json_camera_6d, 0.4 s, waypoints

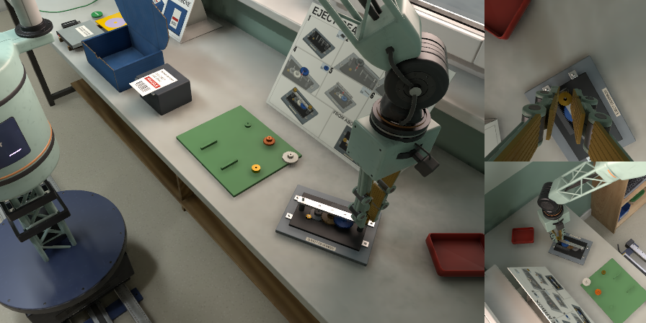R 253 104 836, 0 70 72, -89 33 -31, 20. Camera 757, 0 -69 -72
{"arm": {"position": [0.253, 0.104, 0.836], "rotation": [0.452, 0.640, -0.622, -0.892, 0.328, -0.312], "gripper": 0.020}}

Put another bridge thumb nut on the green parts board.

{"arm": {"position": [0.253, 0.103, 0.837], "rotation": [0.906, 0.305, -0.295, -0.424, 0.657, -0.624], "gripper": 0.014}}
